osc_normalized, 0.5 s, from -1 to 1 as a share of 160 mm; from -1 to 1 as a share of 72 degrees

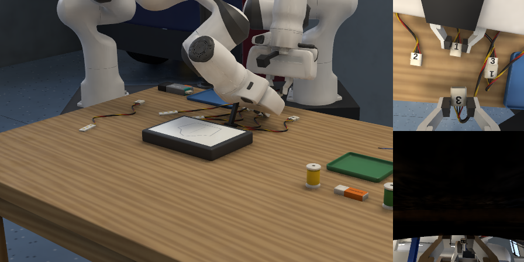R 588 136 19, -49 53 -69, -74 -68 0, 20. L 515 187 57, 24 -16 -96, -61 -79 -2, 22. Camera 2221 7 520, -95 -2 -32, -1 100 -3

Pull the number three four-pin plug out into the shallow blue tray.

[0.024, -0.027, -0.007, -0.002, -0.005, -0.015, 0.24, -0.251, -0.229, 0.120, 0.081, 0.009, 0.265, 1.00]
